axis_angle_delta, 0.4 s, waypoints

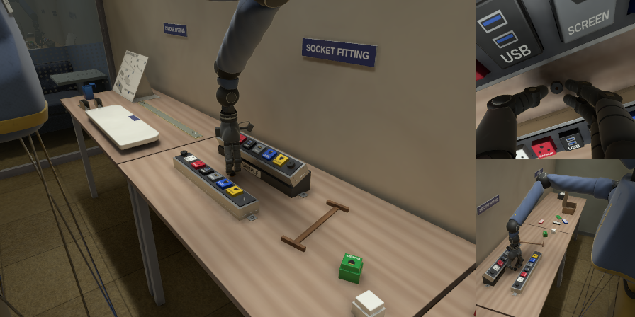R 714 -31 821, 0 -1 -100, -43 -90 1, 29, tips 0 -25 175, 15 26 177, -15 26 177. Base. Camera 92 -992 1396, 51 75 -43, 82 -58 -4

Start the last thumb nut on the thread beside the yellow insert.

position: 0.0 0.1 -1.5; rotation: 0.37 -0.93 -0.10 0.2; gripper: 3.3; thumb: 0.0 -0.3 0.2; index: 0.0 0.1 0.1; middle: 0.0 0.1 0.1
base: 0.0 0.0 0.0
